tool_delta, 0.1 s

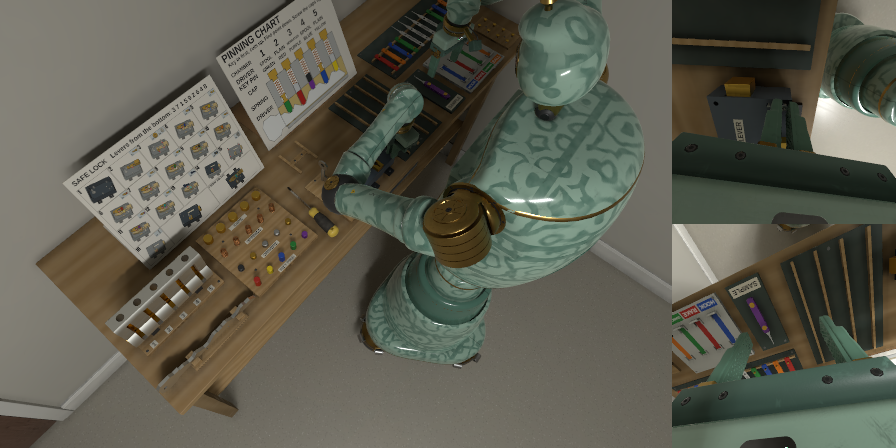R 338 902 960, 0 100 0, -75 0 -66, 83. L 202 1033 750, 0 100 0, 63 0 -77, 7. Base. Camera 1950, 4 89 45, 100 -4 0

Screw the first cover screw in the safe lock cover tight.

R500500500 L500500500500500499510
